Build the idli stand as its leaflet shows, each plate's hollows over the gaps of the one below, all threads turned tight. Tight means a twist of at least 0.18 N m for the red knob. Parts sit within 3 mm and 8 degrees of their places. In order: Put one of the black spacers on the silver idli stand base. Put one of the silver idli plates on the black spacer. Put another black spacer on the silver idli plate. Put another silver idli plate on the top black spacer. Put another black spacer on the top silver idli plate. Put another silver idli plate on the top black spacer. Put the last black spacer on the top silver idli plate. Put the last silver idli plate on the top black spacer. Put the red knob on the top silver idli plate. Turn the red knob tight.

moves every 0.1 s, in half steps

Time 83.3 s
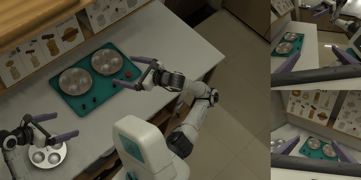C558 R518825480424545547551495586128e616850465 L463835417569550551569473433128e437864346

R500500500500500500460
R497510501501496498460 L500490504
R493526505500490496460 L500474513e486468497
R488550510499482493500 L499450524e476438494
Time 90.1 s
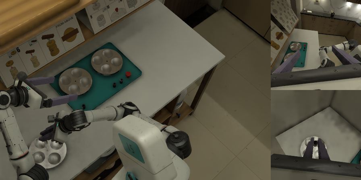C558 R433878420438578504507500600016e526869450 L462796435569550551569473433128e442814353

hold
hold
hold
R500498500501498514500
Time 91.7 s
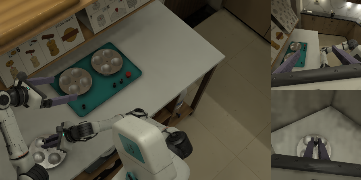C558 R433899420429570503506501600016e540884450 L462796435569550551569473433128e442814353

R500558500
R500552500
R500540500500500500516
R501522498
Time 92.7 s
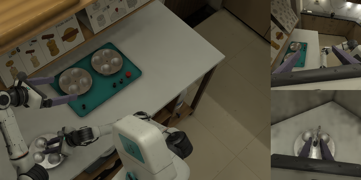C558 R433910420429570503506501600032e545889449 L462796435569550551569473433128e442814353

R531476501500502500484
R551462511496508503500
R562450524494512503500
R564442541488520505500
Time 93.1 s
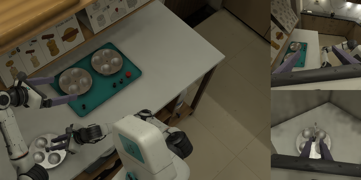C558 R443902422427569505511504599018e551888452 L462796435569550551569473433128e442814353

R561440555483528507500
R560440561480530508500
R559442563480532508500
R559442563481532506500
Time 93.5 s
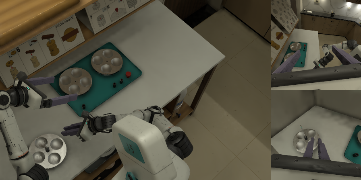C558 R457889435425565512531518593016e561887457 L462796435569550551569473433128e442814353

R559440563481530506500
R559440563480532508500
R559442563480532508500
R559442563482532509500
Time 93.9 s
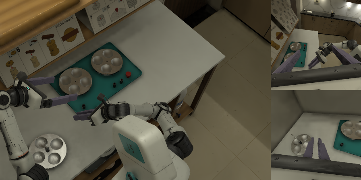C558 R470875449425564520550534579016e568884461 L462796435569550551569473433128e442814353

R559442563483530507500e532472521
R558444562481530506500e537462529
R557448564480532508500e548454530
R556460566482532509500e560458523
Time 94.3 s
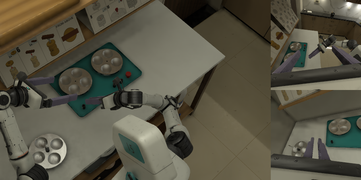C558 R483863463427563528564548560016e577876467 L462796435569550551569473433128e442814353

R553472567482530509500e558474510
R546490567482530509500
R539506571483532507500
R539522572481532506500
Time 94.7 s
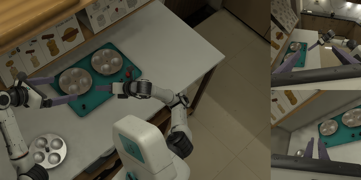C558 R493860478431563536572559536016e589874467 L462796435569550551569473433128e442814353

R536536573480530508500
R530552575482530509500
R527562578483532507500
R525564577483532507500
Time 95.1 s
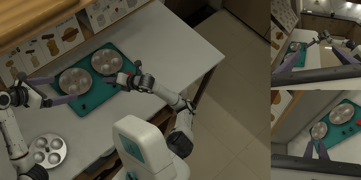C558 R500871494436565542574567509016e597879461 L462796435569550551569473433128e442814353

R526566575482532509500
R528566576482532509500
R528566576483530507500
R528566576483530507500
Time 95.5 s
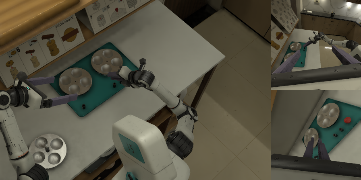C558 R506885511443567547569571483016e600886456 L462796435569550551569473433128e442814353

R528566576482532509500
R530564575482532509500
R533560574483530507500
R533556570484528505500
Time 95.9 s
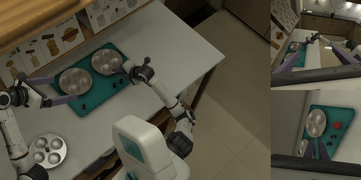C558 R513900528450571549557570458016e597889453 L462796435569550551569473433128e442814353

R527552560486524506500
R514544541494516503500
R502536522e486512493
R496522507500502500500
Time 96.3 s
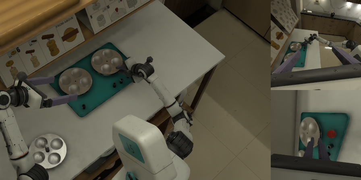C558 R517910538454573550549568446016e594891453 L462796435569550551569473433128e442814353

R499506502
hold
hold
R499510502
R495520504
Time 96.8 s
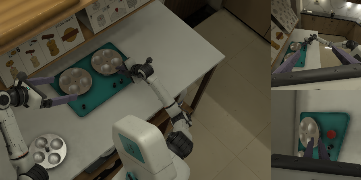C558 R516911538454573550549568446016e594892452 L462796435569550551569473433128e442814353

R495526504
R494522506
R488514514
R480502521
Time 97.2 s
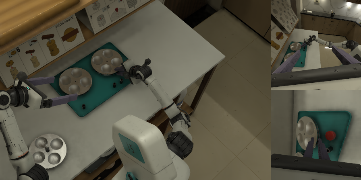C558 R515916540454573550549568446016e592893452 L462796435569550551569473433128e442814353

R479500523
R482500522502500501500
R484504517510500507500
R489506512518500517500
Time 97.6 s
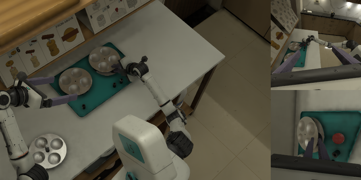C558 R510916545452571552548571448016e588892454 L462796435569550551569473433128e442814353

R494508508521500520500
R494504508521500520500
R491490509517500516500
R491476509514502512500
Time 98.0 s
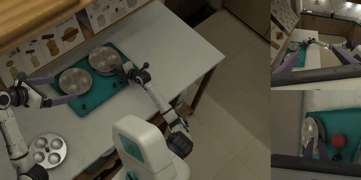C558 R509917546443555561537583459016e591898447 L462796435569550551569473433128e442814353

R491466509516502513500
R493466510518500517500
R492464511520500517500
R491466509520500517500
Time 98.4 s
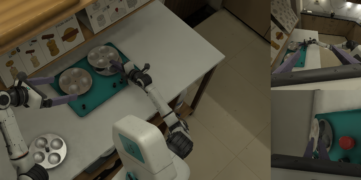C558 R507909549438539568527592471016e591900443 L462796435569550551569473433128e442814353

R494478506512500511500
hold
hold
R500500500500500500484
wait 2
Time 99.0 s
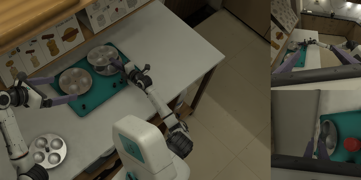C558 R506906549437533570522595476016e591901442 L462796435569550551569473433128e442814353

hold
hold
hold
hold
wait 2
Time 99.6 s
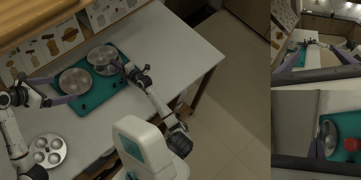C558 R506907549437533570522594476002e591901442 L462796435569550551569473433128e442814353

R498488499506500506500
R499474497510500510500
R501460498517500516500
R501446498523498521500
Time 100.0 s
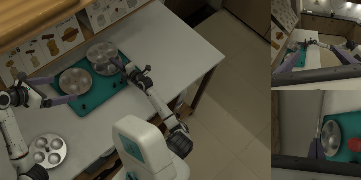C558 R506901549435523572516597483002e592902440 L462796435569550551569473433128e442814353

R492432494526496523500
R477422488523490521500
R451420481515480515500e536454548
R433424473507472508500e539428572
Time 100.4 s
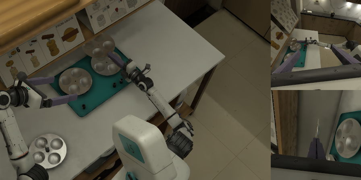C558 R500886547427502568502600499002e598897444 L462796435569550551569473433128e442814353

R426432470503470504500e531414578
R428438469502472501500e526398579
R443452472500476500500e516408563
R459466474498480499500e497456532
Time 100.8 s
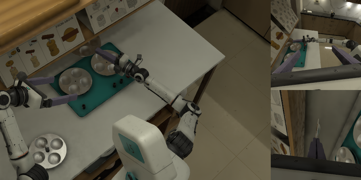C558 R485872540414500552500600500002e603878460 L462796435569550551569473433128e442814353

R464472474500482500500e479500509
R461472470500480500500
R457470457501476503500
R452470436501468503500
